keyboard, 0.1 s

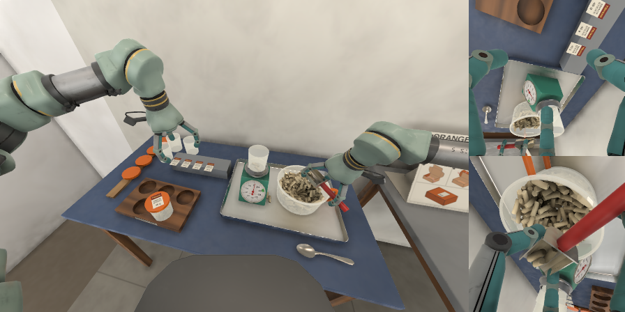R 313 419 362, -2 93 36, -84 18 -52, 88, tips 0 -11 147, 67 40 145, -53 42 145. L -180 301 403, 7 98 16, -60 -9 80, 96, tips 0 56 146, 48 -28 146, -49 -28 146. Base. Head 0 40. Camera 1370, 0 65 76, 100 0 0

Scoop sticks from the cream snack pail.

R> d1 r2 w6 q8 x15
